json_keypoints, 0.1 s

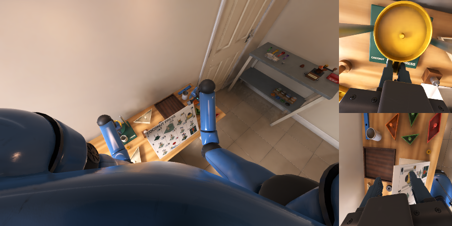R 580 -92 334, 32 8 -94, -48 -85 -24, 62. L 335 443 131, 3 2 -100, 71 -71 0, 15. Base. Camera 96 11 962, 49 8 -87, 15 -99 0
{"right": {"points": [541.2, -102.2, 447.3, 599.7, -57.3, 344.1, 560.4, -127.1, 324.4]}, "left": {"points": [331.3, 440.9, 251.0, 347.2, 430.9, 131.2, 322.1, 455.9, 131.0]}, "base": [0.0, 0.0, 0.000]}

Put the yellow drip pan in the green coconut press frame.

{"right": {"points": [541.1, -102.5, 447.3, 599.6, -57.6, 344.0, 560.3, -127.3, 324.3]}, "left": {"points": [334.9, 442.8, 216.8, 344.6, 432.4, 96.8, 324.1, 452.8, 96.8]}, "base": [0.1, 0.0, 0.000]}
